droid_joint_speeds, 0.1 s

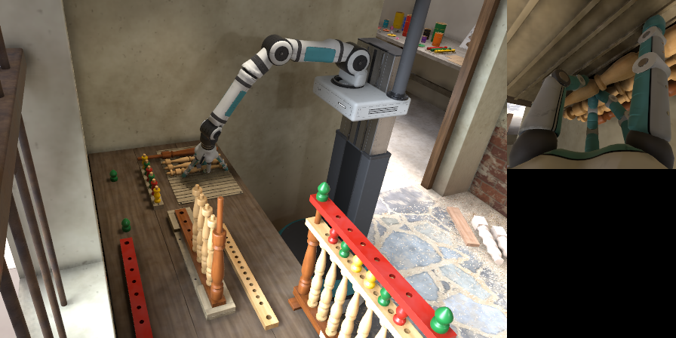R joints 3 76 70 144 -38 -63, 670 -117 23, 0 -36 -93, 0 -93 36, 19, tips 0 -21 146, 101 -33 140, 7 14 144, -7 15 144, -96 -31 142. Torso joints 866. Base. Camera 1140 1407 1004, -36 -77 -52, -92 38 7

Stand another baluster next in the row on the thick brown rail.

[-0.03, -0.21, 0.18, 0.10, 0.00, -0.11, 0.97, 0.000, 0.000, 0.000, 0.000, 0.000, 0.000, 0.011, -0.005, 0.001, -0.011, -0.010, -0.004, 0.000, 0.000, 0.000, 0.000, 0.000, 0.000, 0.00]
